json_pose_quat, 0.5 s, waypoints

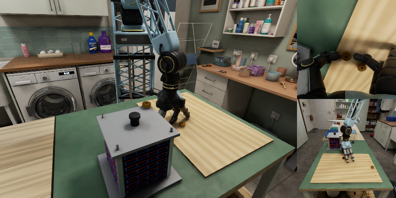R 672 142 11, 0 0 -100, -71 70 0, 38, tips 0 -32 158, 30 125 157, 0 30 160, -30 124 157. Base. Camera 1213 17 413, -89 7 -44, 7 100 1
{"arm": {"position": [0.672, 0.142, 0.011], "rotation": [0.001, 0.385, -0.923, 0.001], "gripper": 0.038, "thumb": [0.000, -0.032, 0.158], "index": [0.030, 0.125, 0.157], "middle": [0.000, 0.030, 0.160], "ring": [-0.030, 0.124, 0.157]}, "base": [0.000, 0.000, 0.000]}

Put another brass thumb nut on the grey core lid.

{"arm": {"position": [0.671, 0.142, 0.011], "rotation": [0.001, 0.385, -0.923, 0.000], "gripper": 0.024, "thumb": [0.000, -0.025, 0.158], "middle": [0.000, 0.021, 0.160], "ring": [-0.030, 0.123, 0.158]}, "base": [0.000, 0.000, 0.001]}
